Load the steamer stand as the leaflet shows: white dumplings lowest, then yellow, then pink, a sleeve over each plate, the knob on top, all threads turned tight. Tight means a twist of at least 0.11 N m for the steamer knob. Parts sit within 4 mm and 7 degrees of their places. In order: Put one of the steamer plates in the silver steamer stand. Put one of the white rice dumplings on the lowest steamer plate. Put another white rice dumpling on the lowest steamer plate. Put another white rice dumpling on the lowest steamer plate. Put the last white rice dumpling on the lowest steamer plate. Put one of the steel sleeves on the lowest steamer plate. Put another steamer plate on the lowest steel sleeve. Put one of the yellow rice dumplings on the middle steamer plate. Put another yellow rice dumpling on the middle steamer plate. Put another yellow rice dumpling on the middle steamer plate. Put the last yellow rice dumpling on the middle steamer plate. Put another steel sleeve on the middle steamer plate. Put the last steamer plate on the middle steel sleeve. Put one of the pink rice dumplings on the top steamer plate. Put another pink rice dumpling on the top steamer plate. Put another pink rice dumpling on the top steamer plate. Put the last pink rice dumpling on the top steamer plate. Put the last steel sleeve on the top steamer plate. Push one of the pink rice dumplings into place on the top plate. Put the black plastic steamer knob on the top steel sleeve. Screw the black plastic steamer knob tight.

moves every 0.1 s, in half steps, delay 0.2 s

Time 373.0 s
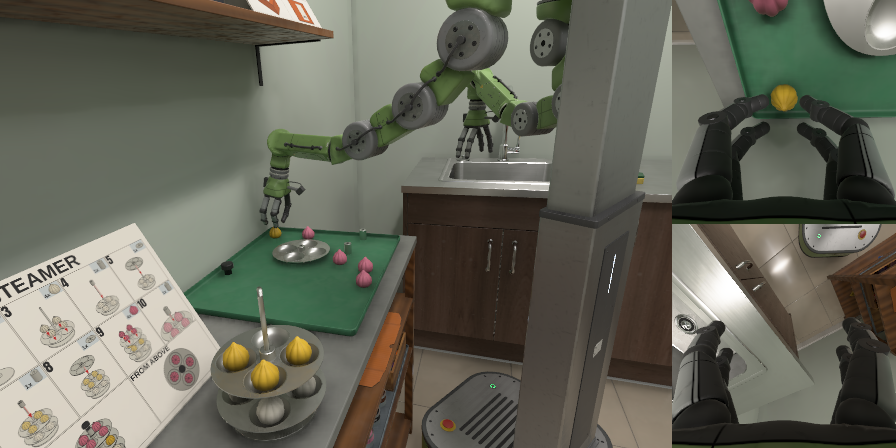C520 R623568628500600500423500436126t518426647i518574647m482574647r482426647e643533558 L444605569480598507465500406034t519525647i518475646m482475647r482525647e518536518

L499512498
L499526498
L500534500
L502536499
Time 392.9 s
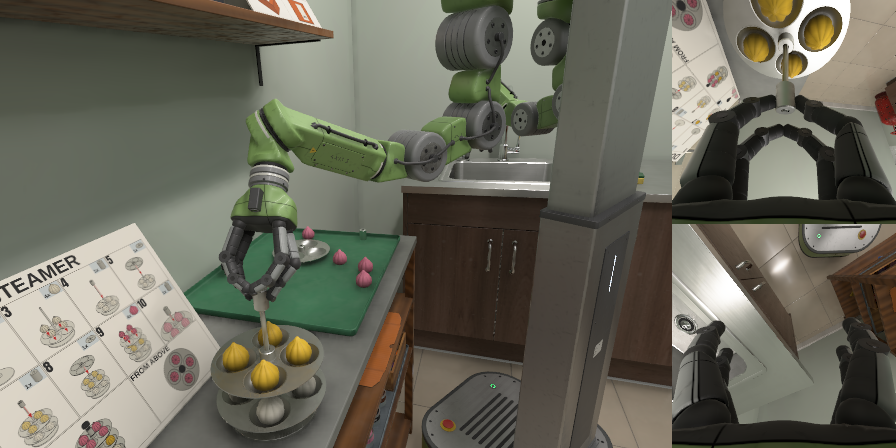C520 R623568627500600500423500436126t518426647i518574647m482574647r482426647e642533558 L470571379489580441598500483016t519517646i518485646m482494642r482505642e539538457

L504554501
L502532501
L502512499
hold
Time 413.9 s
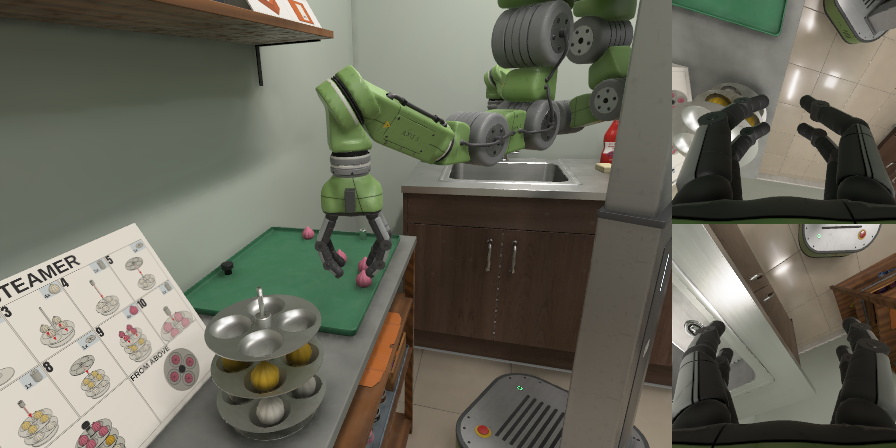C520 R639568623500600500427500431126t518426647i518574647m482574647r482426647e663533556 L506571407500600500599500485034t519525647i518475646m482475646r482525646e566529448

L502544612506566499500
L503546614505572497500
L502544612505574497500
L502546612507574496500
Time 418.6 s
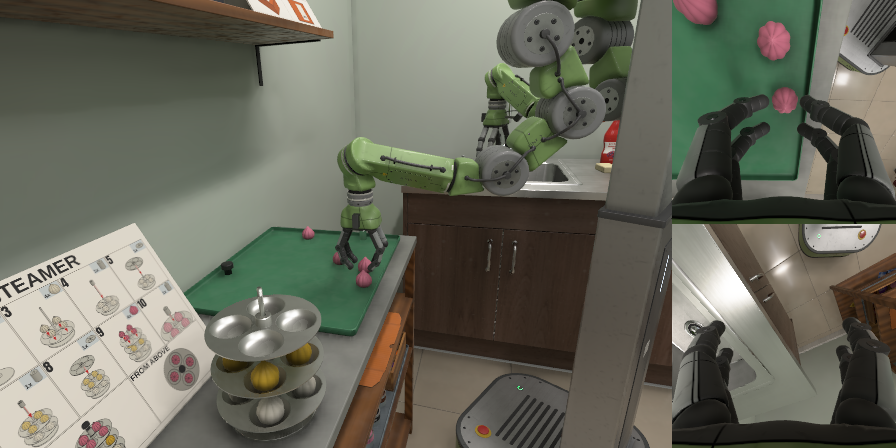C520 R639568624500600500427500431126t518426647i518574647m482574647r482426647e663533556 L511606479500600500595500469034t519525647i518475646m482475646r482525646e588551472

L500534500
L502518500
L502504500
hold
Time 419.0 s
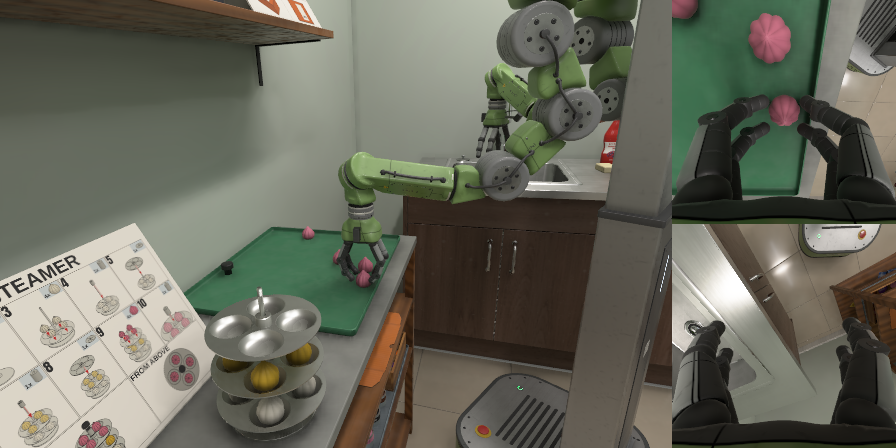C520 R639568624500600500427500431126t518426647i518574647m482574647r482426647e663533556 L512613479501600500595499469034t519525647i518475646m482475646r482525646e588553472

hold
hold
Lt500493499i500505500m500505500r500495500
Lt500488499i500510500m500510500r500489500
Lt500487499i500511500m500511500r500489500
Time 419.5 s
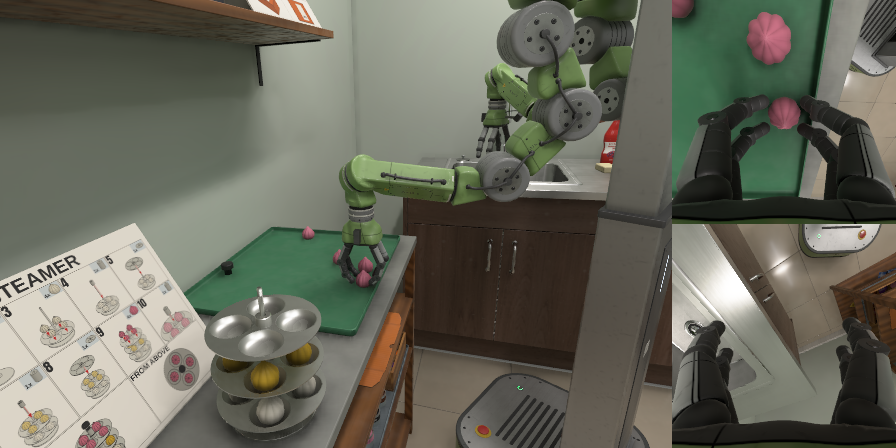C520 R639568624500600500427500431126t518426647i518574647m482574647r482426647e663533556 L512613479500600500595500469029t519522647i518477646m482477646r482523646e588553472

Lt500495500i500511500m500511500r500489500
Lt500500499i500501499m500502499r500498499
L502500498t500496498i500506497m500506497r500494497
L502492498i500505497
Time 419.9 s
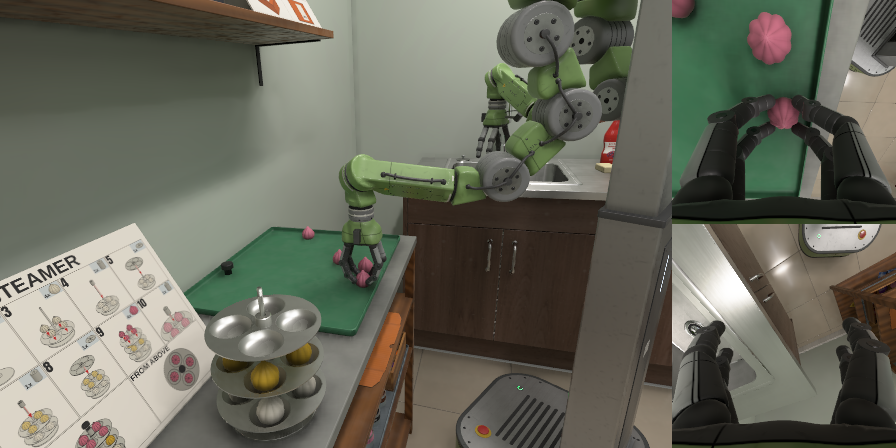C520 R639568624500600500427500431126t518426647i518574647m482574647r482426647e663533556 L512613479500600500595500469018t519516647i518483647m482482648r482517648e588553472

L502472498
L500458500
L502456500
L502466500
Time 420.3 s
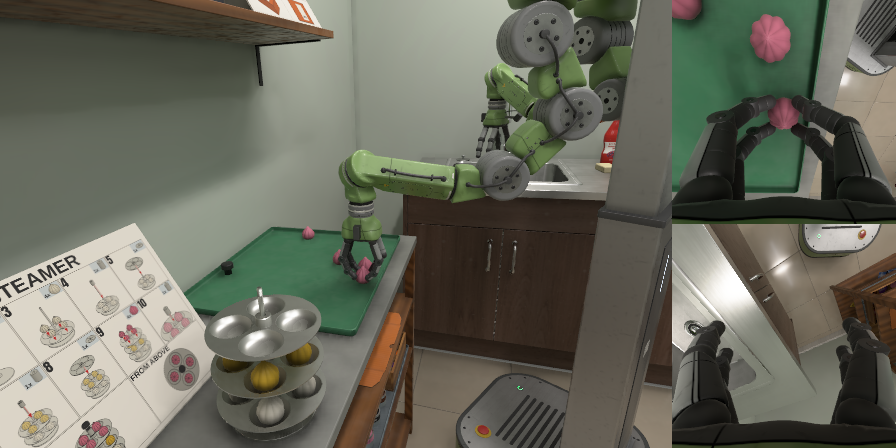C520 R639568624500600500427500431126t518426647i518574647m482574647r482426647e663533556 L511607479500600500595500469016t519515646i518483646m482483646r482517646e588552472

L502482498
hold
hold
hold
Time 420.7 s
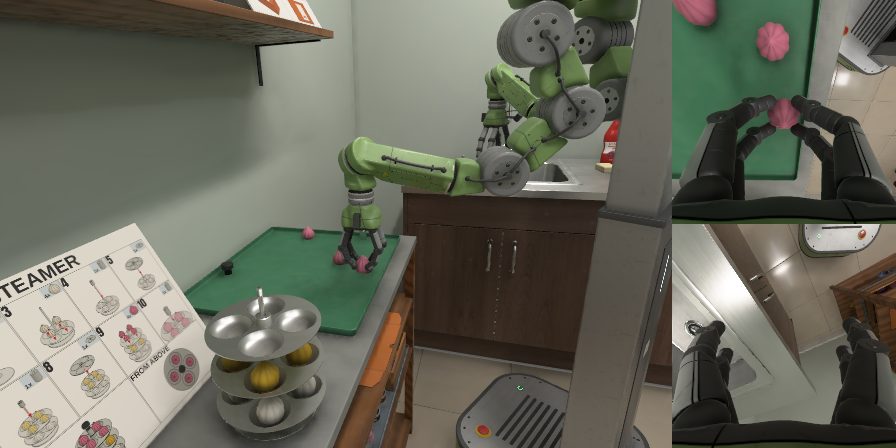C520 R639568624500600500427500431126t518426647i518574647m482574647r482426647e663533556 L512604479500600500595500469016t519515646i518483646m482483646r482516646e588550472

L499480496
L495460487502504500500
L486452460502514500500
L476452431502522500500
L469452408502530500500
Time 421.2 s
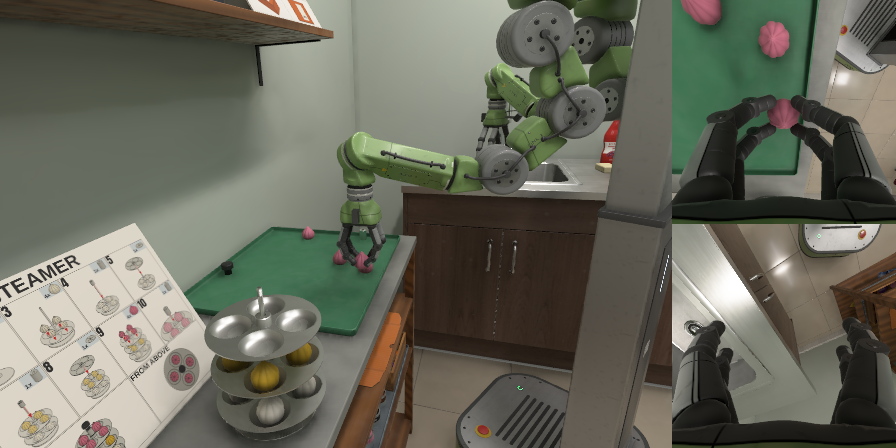C520 R639568624500600500427500431126t518426647i518574647m482574647r482426647e663533556 L511598476500600501594500467015t519515646i518484646m482483646r482516646e586547471

L466454393502536500500
L465456389500538500500
L467456386498538500500
L469458386498540500500
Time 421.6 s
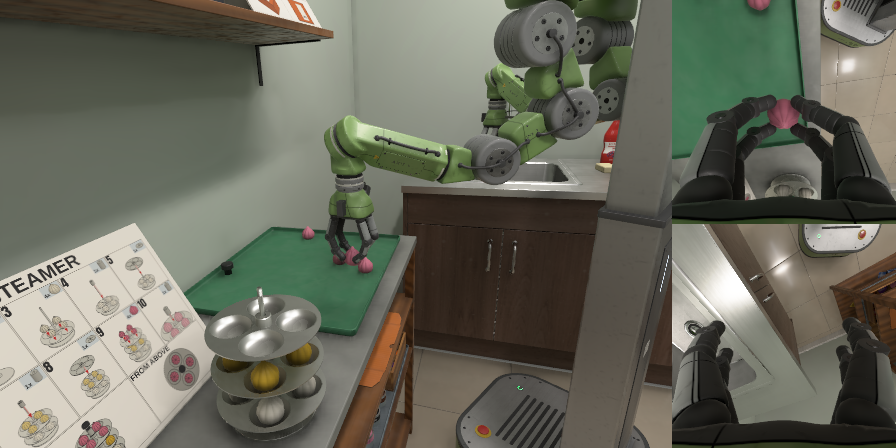C520 R639568624500600500427500431126t518426647i518574647m482574647r482426647e663533556 L502587453501600502582501442015t519514646i518484646m482483646r482516646e576540466

L471460388498540500500
L470458386498540500500
Re500502500 L469460386498540502500e448444447
L469462388496538503500
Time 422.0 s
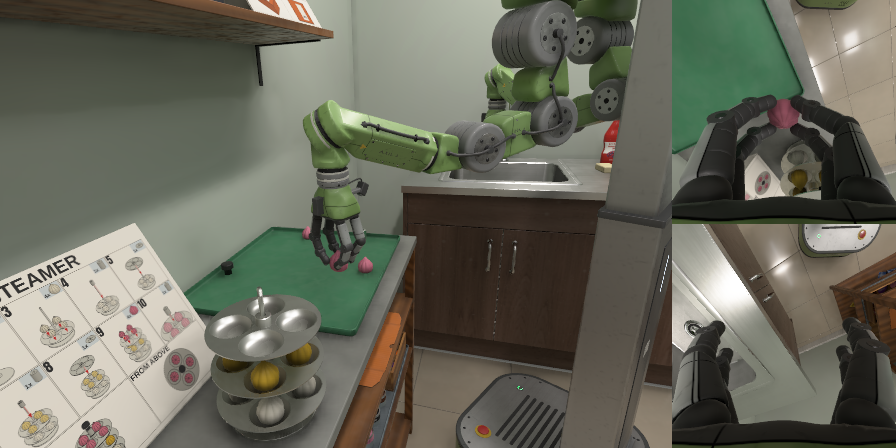C520 R639568624500600500427500431126t518426647i518574647m482574647r482426647e663533556 L495578427502600502561500421015t519514646i518484646m482483646r482516646e564530456

L469462386496538503500
L469468386498540502500
L467474386498540502500
L471484396496534503500e454470434
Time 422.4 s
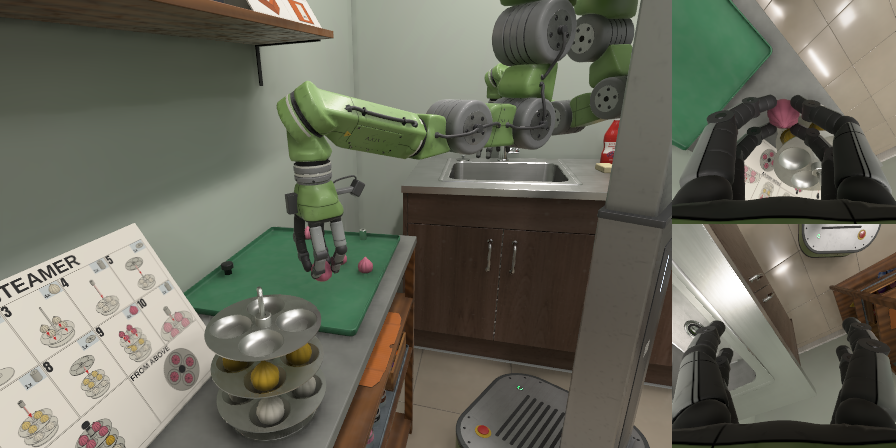C520 R639568623500600500427500431126t518426647i518574647m482574647r482426647e663533556 L488571402502600502535501406015t519514646i518484646m482484646r482516646e552518442

L475496415497528505500e464484446
L485508448499518504500
L494512479498508502500
L499512496
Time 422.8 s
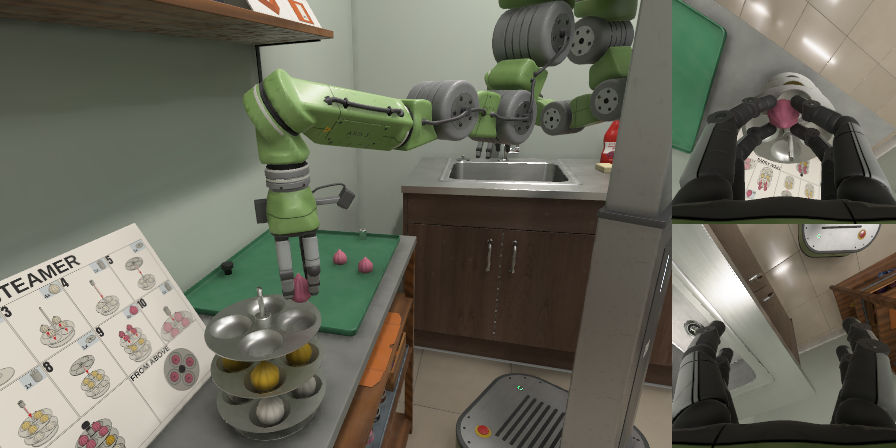C520 R638568623500600500428500431126t518426647i518574647m482574647r482426647e663533556 L483570384501600501515501401015t519514646i518484646m482484646r482516646e544512430

hold
hold
hold
hold
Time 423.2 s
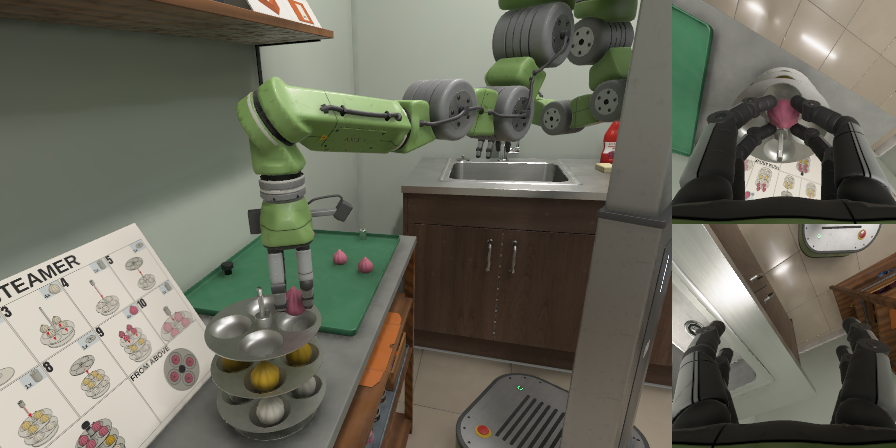C520 R639568624500600500427500431126t518426647i518574647m482574647r482426647e663533556 L482572383500600501514500401015t519514646i518484646m482484646r482516646e544513429

hold
hold
hold
hold
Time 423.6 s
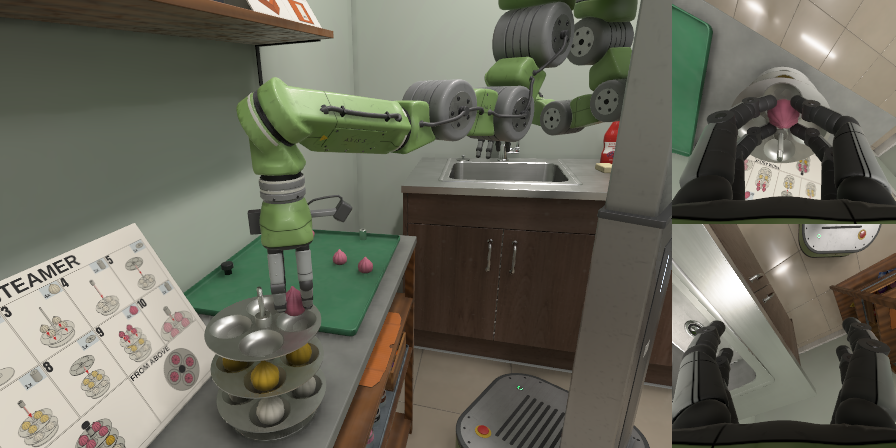C520 R639568623500600500427500431126t518426647i518574647m482574647r482426647e663533556 L482572383500600500514500401015t519514646i518484646m482484646r482516646e544513429

hold
L504496501
hold
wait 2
L502512502i500503499m500503499r500497499
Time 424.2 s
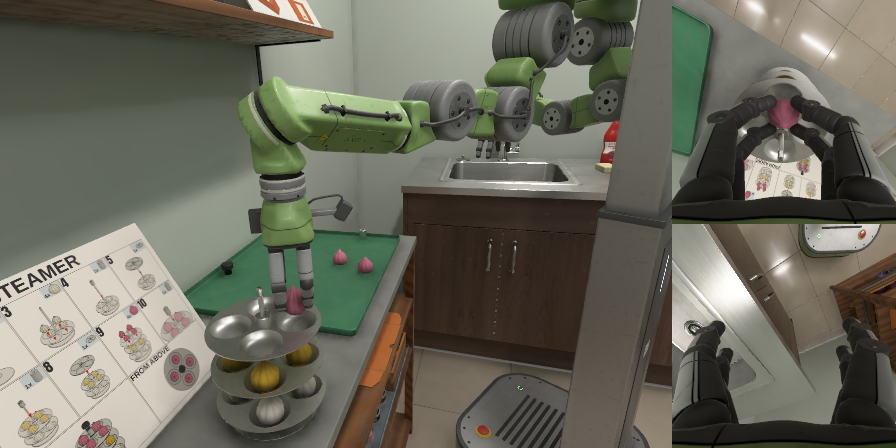C520 R639568623500600500427500431126t518426647i518574647m482574647r482426647e663533556 L482572383500600500514500401014t519514646i518484646m482484646r482516646e544513430

L502526502t499498499i500502499m500502499r500498499
L502528502m500502500r500498500
L502522502t500499500i500501500m500501500r500499500
L502510502498502500500
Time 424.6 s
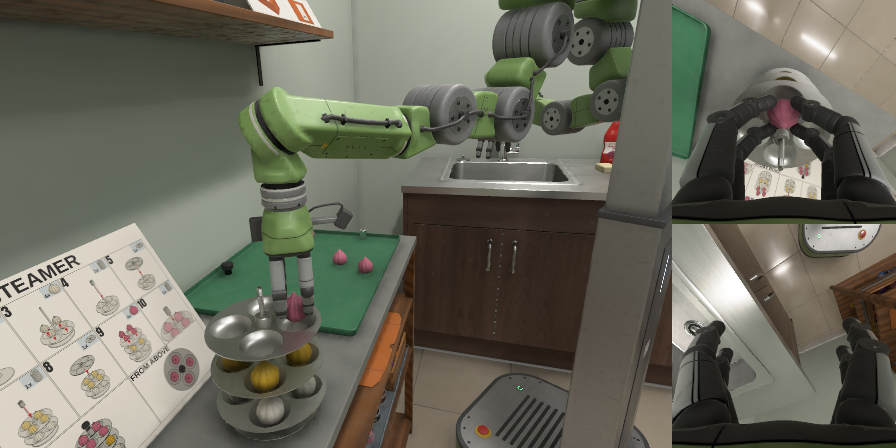C520 R639568623500600500427500431126t518426647i518574647m482574647r482426647e663533556 L482576383500600501514500401015t518514646i518484646m482483646r482516646e544516430

L504502499
L504498499
hold
Lm500501500
